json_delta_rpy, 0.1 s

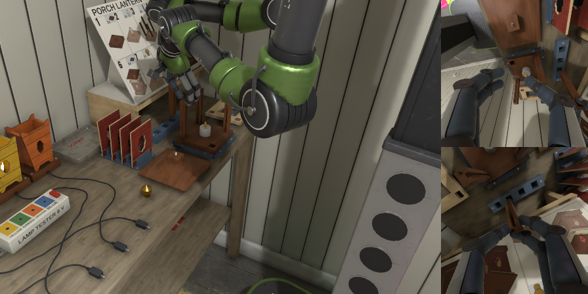R 634 -127 186, 13 7 -99, 23 97 10, 1, tips 0 -12 143, 12 14 147, -12 -1 142. L 469 8 216, -13 -27 -96, 97 -22 -7, 34, tips 0 26 145, 12 -25 146, -12 -26 147. Base. Camera -115 742 668, 44 -71 -55, -83 -56 6

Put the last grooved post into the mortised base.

{"right": {"grip": 0.00}}
